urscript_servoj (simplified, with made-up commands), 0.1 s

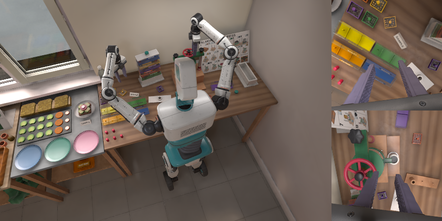R joints 138 31 -114 63 -56 111 136, 491 -266 391, 1 0 -100, -96 28 -1, 37. L joints 124 35 -107 62 113 -106 -120, 538 293 308, 0 0 -100, 56 -83 0, 53. Torso joints 387. Base. Camera -533 294 1391, 52 -15 -84, -36 -93 -5
right: servoj([2.4023, 0.5444, -1.9832, 1.0936, -0.9789, 1.9358, 2.3691])
right: rq_move(181)
left: servoj([2.1619, 0.6097, -1.8601, 1.0830, 1.9655, -1.8496, -2.0867])
left: rq_move(150)
set_torso([0.387])
set_base([0.000, 0.000, 0.0000])

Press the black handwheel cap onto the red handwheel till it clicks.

right: servoj([2.5384, 0.6643, -2.0529, 1.3557, -0.8907, 1.8977, 2.4787])
left: servoj([2.1614, 0.6101, -1.8606, 1.0858, 1.9645, -1.8475, -2.0850])
